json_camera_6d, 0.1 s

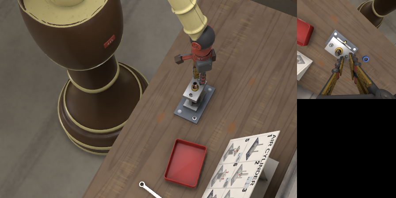R 193 -79 1829, 8 43 90, -22 -87 44, 19. Camera 1767, -8 -43 -90
{"arm": {"position": [0.193, -0.079, 1.829], "rotation": [-0.972, 0.235, -0.029, -0.224, -0.871, 0.437], "gripper": 0.019}}

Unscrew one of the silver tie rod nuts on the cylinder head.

{"arm": {"position": [0.194, -0.077, 1.829], "rotation": [-0.997, 0.001, 0.083, 0.035, -0.902, 0.430], "gripper": 0.010}}
